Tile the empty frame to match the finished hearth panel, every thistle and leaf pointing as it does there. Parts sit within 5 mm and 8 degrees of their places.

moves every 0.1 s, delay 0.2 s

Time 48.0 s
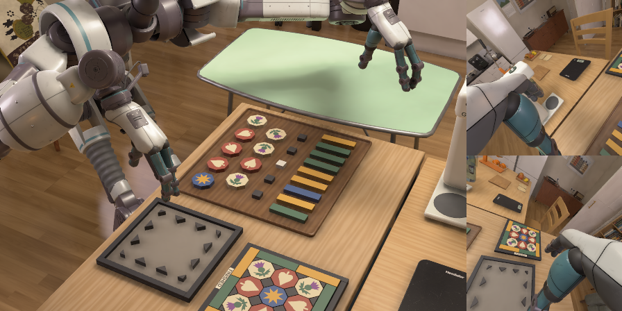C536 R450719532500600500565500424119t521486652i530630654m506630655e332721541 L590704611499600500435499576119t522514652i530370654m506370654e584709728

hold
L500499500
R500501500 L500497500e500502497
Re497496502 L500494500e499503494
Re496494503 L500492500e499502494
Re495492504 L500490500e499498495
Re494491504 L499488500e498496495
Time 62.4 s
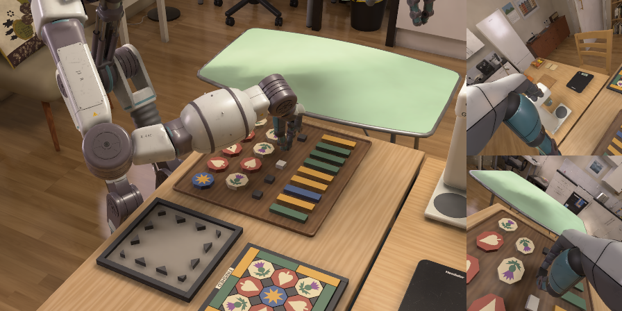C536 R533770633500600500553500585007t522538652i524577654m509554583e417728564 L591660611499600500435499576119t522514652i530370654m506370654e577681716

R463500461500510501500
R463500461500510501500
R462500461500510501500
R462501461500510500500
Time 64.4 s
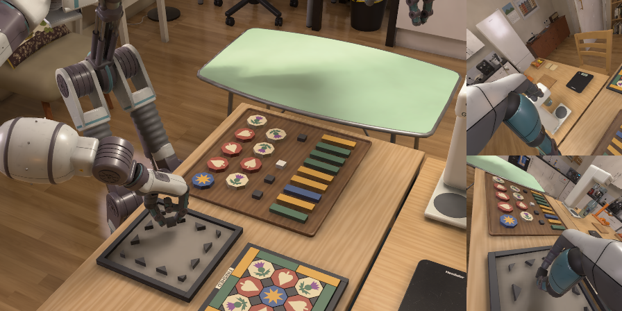C536 R454770552501600501596499529007t522538652i524577654m509555579e319698557 L590660611500600500435500576119t522514652i530370654m506370654e577681716

hold
R500500500
hold
hold
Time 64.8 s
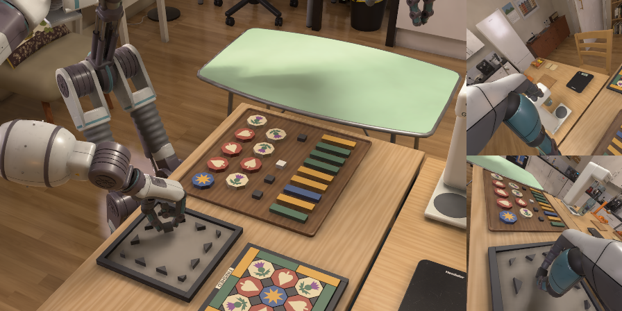C536 R453772551501600501596499528007t522538652i524577654m509555579e319698557 L590660611500600500435499576119t522514652i530370654m506370654e577681716

R500501500499502501500
R500502501499504501500e499496499
R500503501
R500504500
R500507501
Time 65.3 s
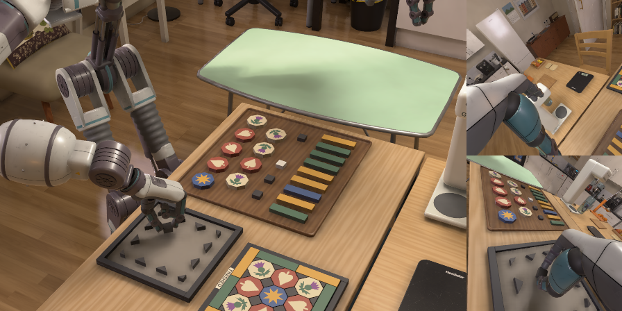C536 R453772551500600500597500525007t522538652i524577654m509555579e319698557 L590660611500600500435499576119t522514652i530370654m506370654e577681716

R500508500
R500508500
R500507500
R500504500
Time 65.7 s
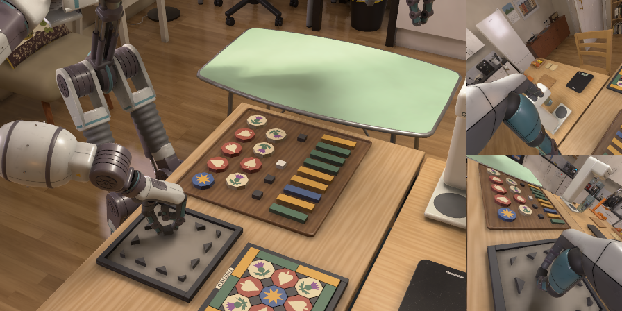C536 R453774551500600500597500525007t522538652i524577654m509555579e319698557 L590660611500600500435499576119t522514652i530370654m506370654e577681716

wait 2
Rt501506499i500495499
R500500500t500502500i500498500
Rt500499500i500501500
hold
Rt500499500
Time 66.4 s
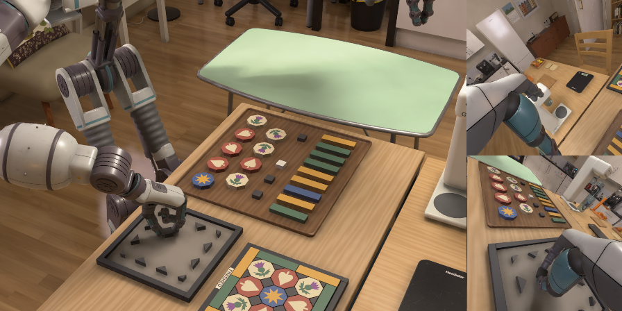C536 R453776551500600500597500525009t521537653i523579655m509555579e319699557 L590660611500600500435499576119t522514652i530370654m506370654e577681716

Rt500499500i500501500
Rt500498500i499502500
hold
Rt500498500i500501500m500499503
R500497500t500498500i500502500m500499507
R501494500m500500507
R503489502500501500500m500498505
R509485506500503500500m499500506
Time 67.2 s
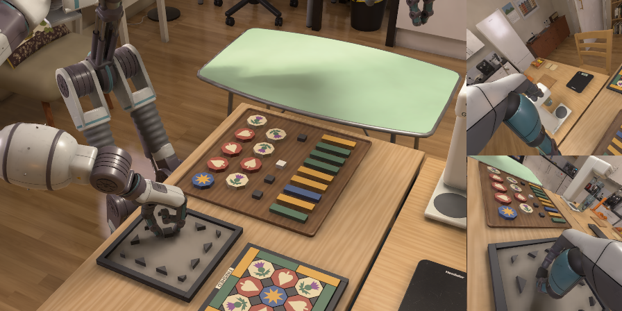C536 R453776551500600500597500525013t521534653i523581654m509554583e319699557 L590660611500600500435499576119t522514652i530370654m506370654e577681716

R523486515500508500500m499501506
R536491524500513500500
R544495529500516500500
R546497530500517499500
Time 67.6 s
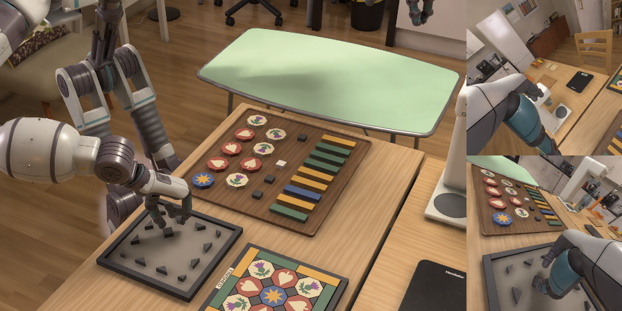C536 R458771554500600500598500519014t521534653i523583655m508554591e321700556 L590660611500600500435500576119t522514652i530370654m506370654e577681716

R546499531499517499500
R546500531499517500500e547539503
R546500530499517500500
R547500530500517499500
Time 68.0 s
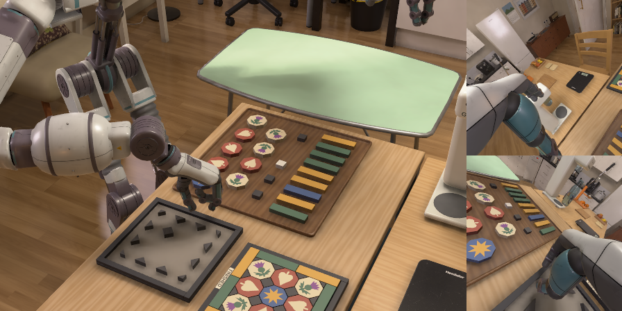C536 R474769564500600500600500498015t521534653i523583655m508555593e336714556 L591660611500600500435499576119t522514652i530370654m506370654e577681716

R546501531500517499500
R545501531499516500500
R539502527499514500500e553528516
R531504522499511500500
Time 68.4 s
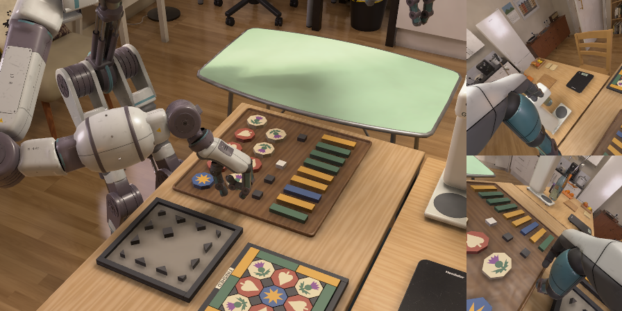C536 R496769578501600501595500470015t521534653i523583655m508555593e359731560 L590660611500600500435499576119t522514652i530370654m506370654e577681716

R518505512499507500500
R507506506
R501504501
hold
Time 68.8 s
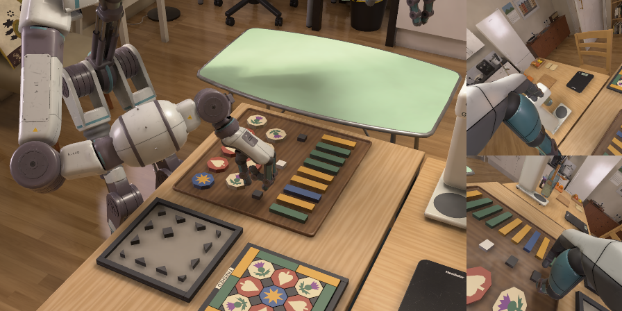C536 R510770587500600501589500454015t521534653i523583655m508555593e377740566 L591660611500600500435499576119t522514652i530370654m506370654e577681716

hold
hold
R500506500
R500512501
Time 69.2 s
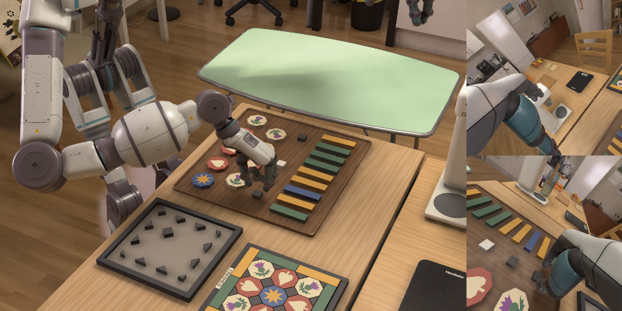C536 R510771588501600500589500454015t521534653i523583655m508555593e377741566 L590660611500600500435500576119t522514652i530370654m506370654e577681716

R500515501
R500513501
R499509500
hold
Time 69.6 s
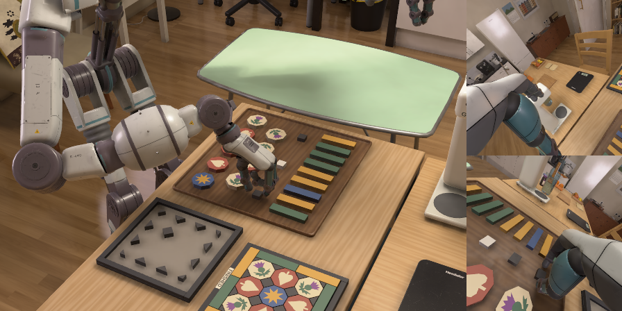C536 R510776588501600500589500454015t521534653i523583655m508555593e377742568 L590660611500600500435499576119t522514652i530370654m506370654e577681716

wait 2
Rt500502500i500498500
Rt500503500i500496500
hold
Rt500503500i500496500
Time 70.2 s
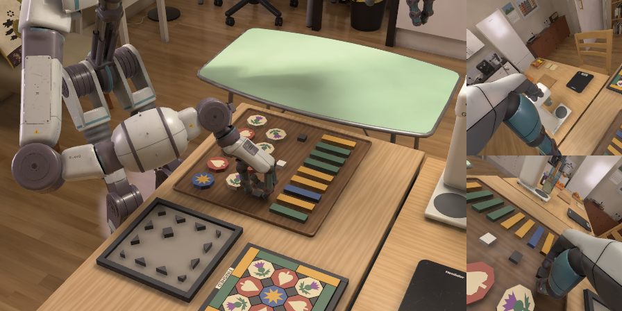C536 R510778588501600500589499454013t521535653i523582655m508555593e376743568 L590660611500600500435499576119t522514652i530370654m506370654e577681716

Ri500496500
Rt500503500i500496500
Rt500501500i500498499
Rt501505499i501495498m500500497
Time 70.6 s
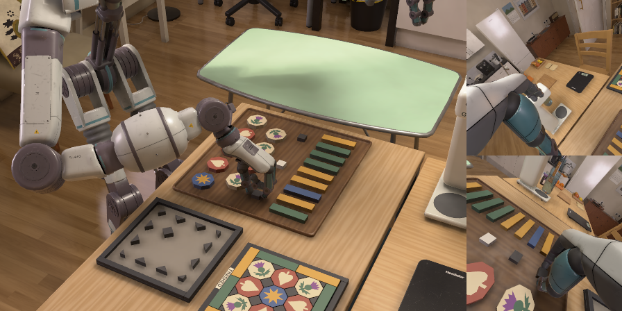C536 R510778588501600500589499454009t521537653i523578655m508555593e376743568 L590660611500600500435499576119t522514652i530370654m506370654e577681716

Rt501508498i501492498m501499496
Ri501493498
R501498500t501509498i501492498m500500496
R501496500m500500496
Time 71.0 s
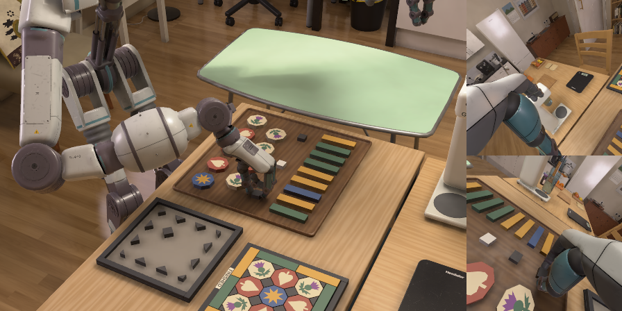C536 R510778588501600500589499454007t521538653i524577654m509554590e376743568 L590660611500600500435499576119t522514652i530370654m506370654e577681716

R499491499m500500496
R497486497500499500500m500500496
R490482488500496500500e489485486
R480483477500492500500m500500496e474476480
